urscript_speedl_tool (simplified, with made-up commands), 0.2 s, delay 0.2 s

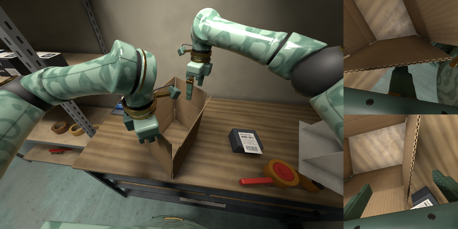R 99 270 419, 0 100 0, 52 -1 85, 110. L -62 293 194, 2 100 5, 32 4 -95, 0. Base. Head 3 45. Camera 576, 0 71 71, 100 0 0

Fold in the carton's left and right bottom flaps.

right: speedl(in_tool([0.001, -0.081, 0.001, 0.00, 0.00, 0.00]), a=5)
right: rq_move(0)
left: speedl(in_tool([0.069, -0.057, 0.017, 0.20, 0.21, 0.05]), a=5)
left: rq_move(255)
set_base([0.000, 0.000, 0.00])
set_head([0.00, 0.00])
